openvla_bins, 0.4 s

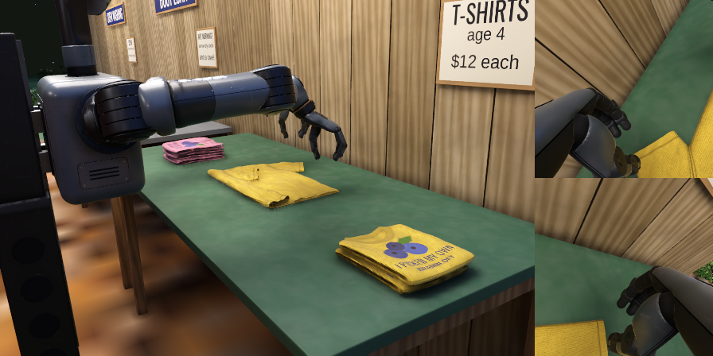R 174 -69 1328, 3 96 28, 99 0 -12, 36, tips 17 21 123, 26 73 124, 6 73 124, -15 73 121. L 92 -156 1592, 4 96 29, -100 5 -1, 36, tips 17 -21 123, 26 -73 125, 6 -73 125, -15 -73 121. Base. Camera 441, -4 -96 -29

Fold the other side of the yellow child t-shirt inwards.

129 146 134 128 128 128 96 128 128 128 128 128 128 128 128 128 128 128 128 129 148 134 128 128 128 95 128 128 128 128 128 128 128 128 128 128 128 128 128 128 128
